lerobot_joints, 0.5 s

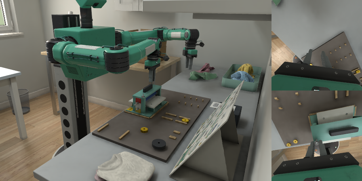R joints 91 7 -87 102 -88 93 -84, 458 92 152, -1 0 -100, -1 -100 0, 17. L joints 95 61 -88 99 94 -96 83, 586 376 185, 0 -1 -100, 70 -71 0, 32. Torso joints 555. Base. Camera 998 -1008 546, -48 80 -36, 86 51 1
{"right_j1.pos": 91.1, "right_j2.pos": 7.0, "right_j3.pos": -87.0, "right_j4.pos": 102.1, "right_j5.pos": -87.8, "right_j6.pos": 92.7, "right_j7.pos": -84.3, "right_grip.pos": 15, "left_j1.pos": 95.2, "left_j2.pos": 60.7, "left_j3.pos": -87.9, "left_j4.pos": 99.1, "left_j5.pos": 93.8, "left_j6.pos": -96.1, "left_j7.pos": 83.3, "left_grip.pos": 29, "t1.pos": 555.0, "forward.pos": 0.0, "left.pos": 0.0, "turn_left.pos": 0.0}

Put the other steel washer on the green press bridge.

{"right_j1.pos": 90.9, "right_j2.pos": 7.1, "right_j3.pos": -87.4, "right_j4.pos": 102.2, "right_j5.pos": -88.5, "right_j6.pos": 92.4, "right_j7.pos": -84.3, "right_grip.pos": 0, "left_j1.pos": 95.2, "left_j2.pos": 60.7, "left_j3.pos": -87.9, "left_j4.pos": 99.1, "left_j5.pos": 93.8, "left_j6.pos": -96.0, "left_j7.pos": 83.3, "left_grip.pos": 29, "t1.pos": 554.9, "forward.pos": 0.0, "left.pos": 0.1, "turn_left.pos": 0.0}
